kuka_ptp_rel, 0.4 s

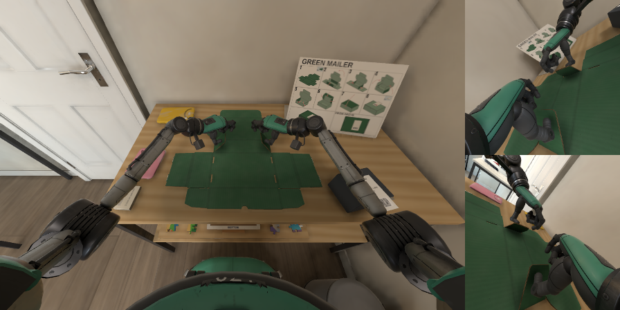R joints 34 26 -23 79 81 -53 -55, 598 -106 61, 24 38 -89, 49 75 45, 31, tips 18 15 107, 16 78 107, 6 44 74, -10 40 66, -22 39 60. L joints 38 22 -33 80 72 -45 -43, 598 32 59, 25 -36 -90, -51 74 -43, 31, tips 18 -15 107, 16 -78 108, 6 -44 74, -10 -40 66, -21 -39 60. Torso joints 269. Base. Head 1 45. Camera 122 1 518, 63 1 -77, 1 -100 0

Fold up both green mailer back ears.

R: PTP_REL {A1 -1.04, A2 -3.28, A3 -5.90, A4 1.95, A5 -24.67, A6 7.01, A7 25.39}
R: GRIP(31.4)
R: SET_thumb({thumb_x -1.5, thumb_y 0.6, thumb_z 0.5})
L: PTP_REL {A1 -1.44, A2 -6.08, A3 -3.27, A4 -0.66, A5 -29.01, A6 1.91, A7 26.66}
L: GRIP(31.4)
L: SET_thumb({thumb_x -1.3, thumb_y -0.2, thumb_z -0.4})
